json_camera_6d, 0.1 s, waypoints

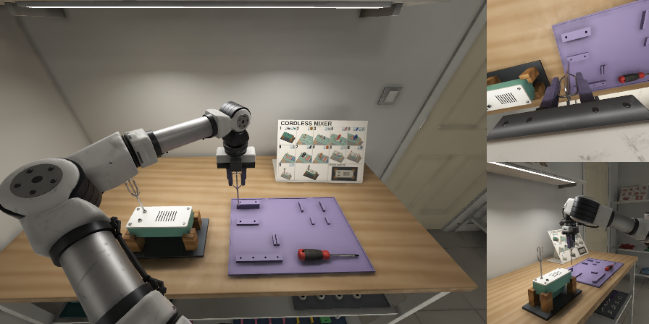R -21 63 604, 0 80 61, 100 -2 1, 31. Base. Camera 627, 0 -80 -60
{"arm": {"position": [-0.021, 0.063, 0.604], "rotation": [-0.021, -0.605, 0.796, 1.000, -0.016, 0.015], "gripper": 0.031}, "base": [0.000, 0.000, 0.000]}

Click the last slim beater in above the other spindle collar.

{"arm": {"position": [-0.116, 0.075, 0.530], "rotation": [-0.022, -0.598, 0.801, 1.000, -0.013, 0.017], "gripper": 0.000}, "base": [0.000, 0.000, 0.000]}
